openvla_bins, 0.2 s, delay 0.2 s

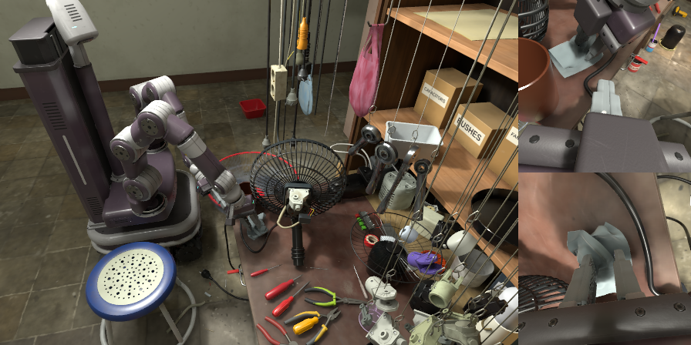R -20 187 1160, 42 70 58, -91 31 28, 26. L -125 118 1193, 58 77 -27, -77 41 -49, 0. Camera 915, 0 -77 -64

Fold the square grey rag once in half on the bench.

126 124 125 128 128 128 71 128 128 128 128 128 128 0
